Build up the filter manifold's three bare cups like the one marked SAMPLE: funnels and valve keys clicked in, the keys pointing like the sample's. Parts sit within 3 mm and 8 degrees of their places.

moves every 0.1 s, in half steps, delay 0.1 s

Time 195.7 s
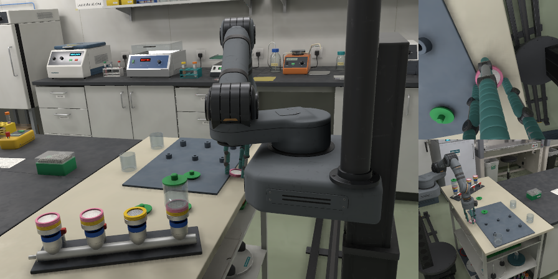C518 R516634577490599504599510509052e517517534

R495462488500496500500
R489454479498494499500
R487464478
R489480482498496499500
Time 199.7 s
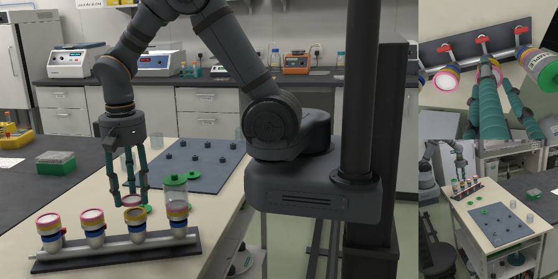C518 R448601467500600500580500560052e492490453

hold
R500500500
hold
R500502500
R503508500
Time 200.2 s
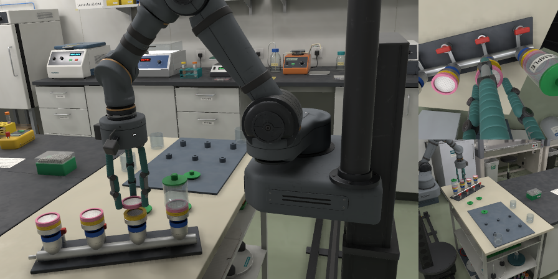C518 R448602467500600500580500560052e491490453

R505514497
R504518498
R503518500
R500516500
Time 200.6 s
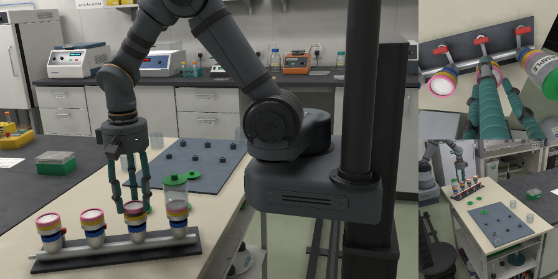C518 R449605467500600500580500560052e490491453

R500510500
R500504500
hold
hold
hold
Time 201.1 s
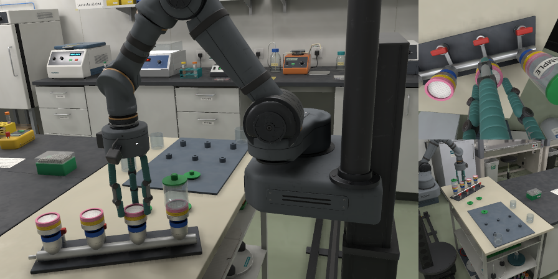C518 R449607467500600500580500560052e489492454

R500500500500500500514
hold
hold
hold
hold
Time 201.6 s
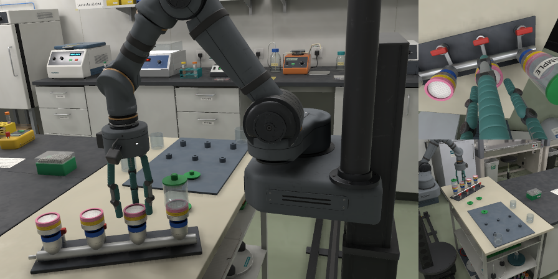C518 R449607467500600500580500560066e489492454

hold
R498490499
R499480502
R488472514
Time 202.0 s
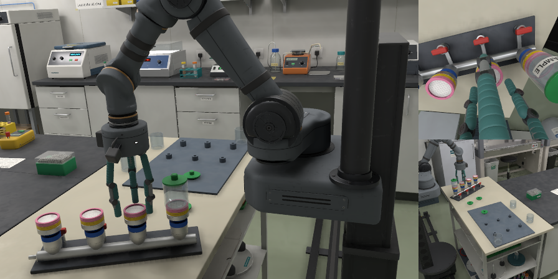C518 R449606467500600500580500560067e490491454

R478472528
R466480542
R459486549
R466492539
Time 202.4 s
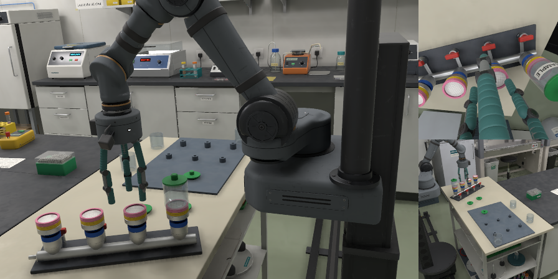C518 R444601474500600500580500560067e489491456

R478496526
R491498511
hold
hold
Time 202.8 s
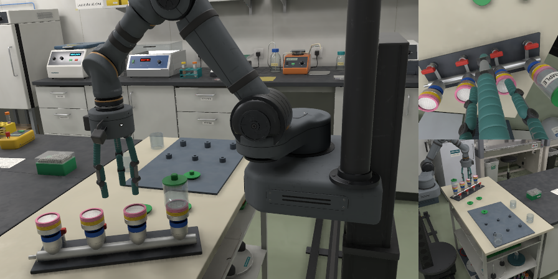C518 R440600478500600500580500560067e485492460

hold
B500499500
B500495500
B500489500
R500500503 B500480500
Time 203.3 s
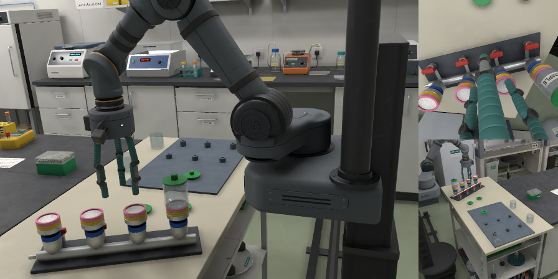C518 R440600479500600500580500560067e485492462

B500472500
B501464501
B501457501
B500450501
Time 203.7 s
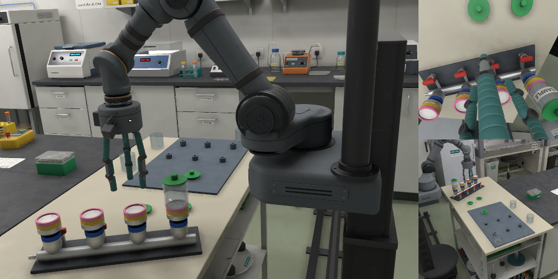C518 R443600490500600500580500560067e488492471

B500445500
B500440501
B501436501
B501433501
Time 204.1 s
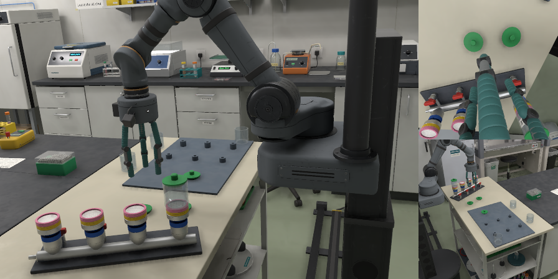C518 R451600511500600500580500560067e496492493

B500430501
B500429501
B500428501
B500430501
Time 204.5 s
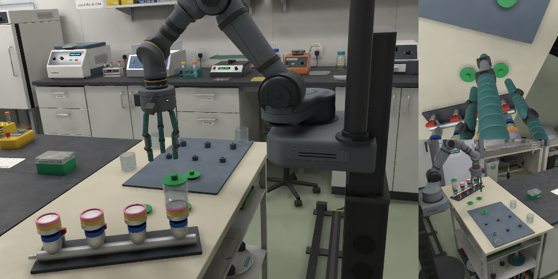C518 R460600539500600500580500561067e505492522

B500431501
B500433500
B500437500
B500442501
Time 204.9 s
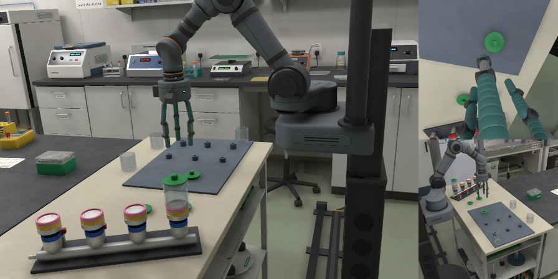C518 R470600568500600500579500561067e515492550

B500447501
B500452501
B500459500
B500466500
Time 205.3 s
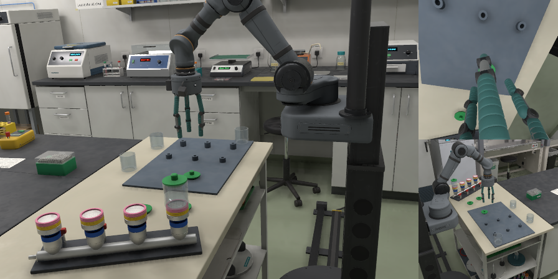C518 R477600590500600500579500561067e522492572

B500474500
B500482501
B500490500
hold
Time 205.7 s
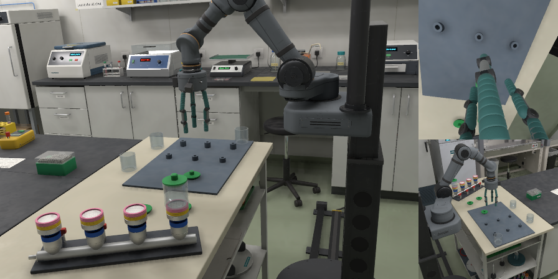C518 R481600602500600500579500561067e526492584

hold
hold
hold
hold
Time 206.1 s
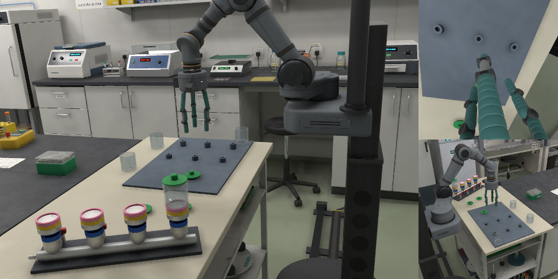C518 R481600602500600500579500561067e526492584

hold
hold
R497490503
R492480512500500500504
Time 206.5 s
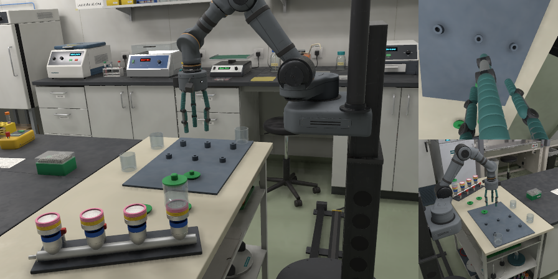C518 R481600602500600500579500561067e526492584

R475478531
R460486552
R447500570
R439512579
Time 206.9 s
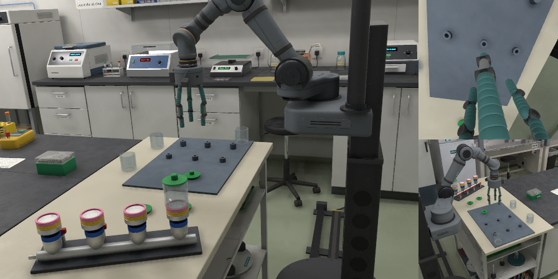C518 R476596608500600500579500561071e524492588

R436518582
R439520582
R440520581
R437522581
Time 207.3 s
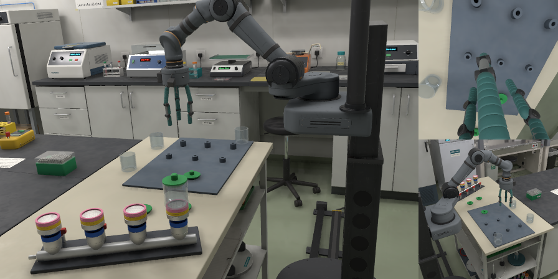C518 R464599626501600500579499561071e511500602

R439524579
R437526581500502503500
R437528581
R439528579
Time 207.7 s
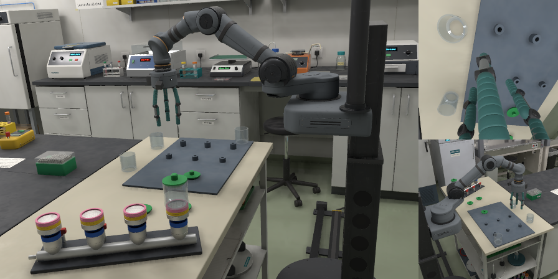C518 R451604643501600500580499560071e499511616

R442530572
R448532566
R461534548
R474536533
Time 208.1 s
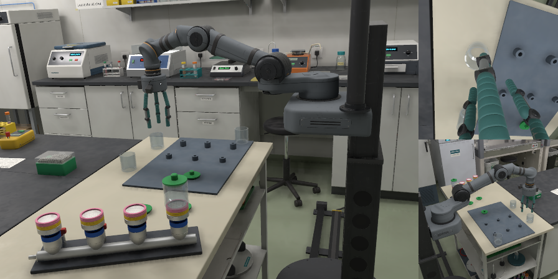C518 R439610659502600500580499560071e490527632

R484528515
R493520505
R496510499
hold
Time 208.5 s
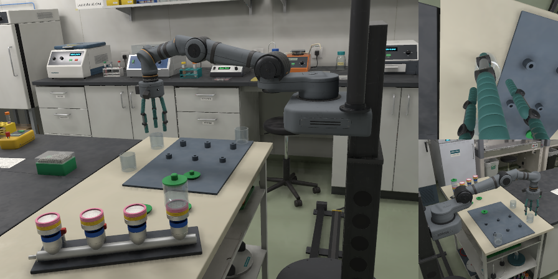C518 R436617663501600500580500560071e487535637

hold
hold
R500510500
R500524500
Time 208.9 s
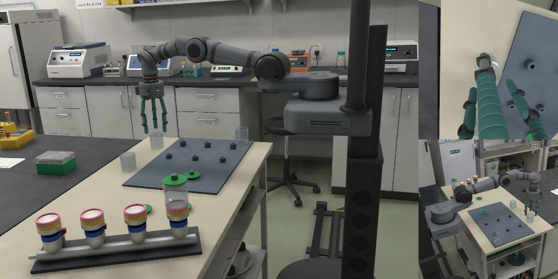C518 R435618663500600500580500560071e487536636

R500540500
R499550502
R499548502
R500536500
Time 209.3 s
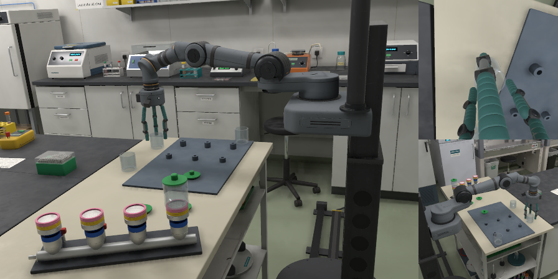C518 R436626663501600500580500560071e487540637

R500524500
R500514500
R499506502
hold
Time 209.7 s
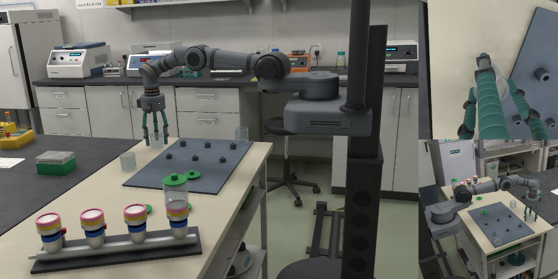C518 R436631664500600500580500560071e486543637

hold
R500500500500500500477
hold
hold
hold
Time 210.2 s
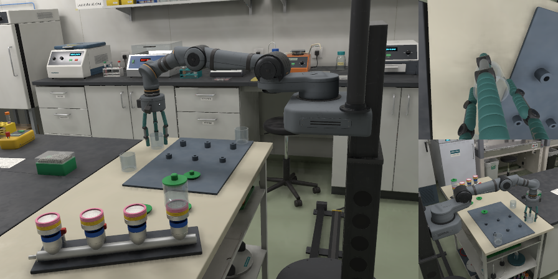C518 R435631664500600500580500560067e486543637

hold
hold
hold
hold
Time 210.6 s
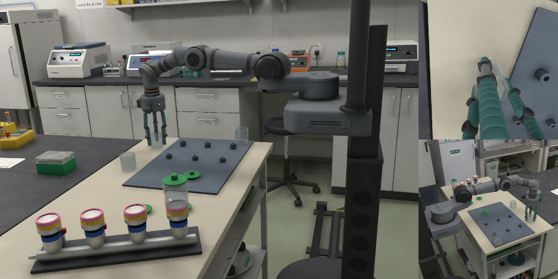C518 R435631664500600500580500560055e486543637

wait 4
R500502497
hold
hold
hold
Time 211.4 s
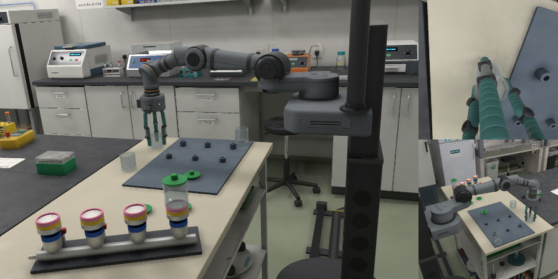C518 R436631663500600500580500560054e486543637

R498486499
R500468497e502484494
R502440486e507458483
R504420469e507442471
R506420447
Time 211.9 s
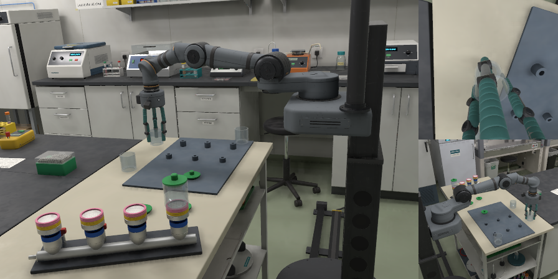C518 R435624662499600500580500560054e487538635

R508432436
R509454444
R506474463
R502490483
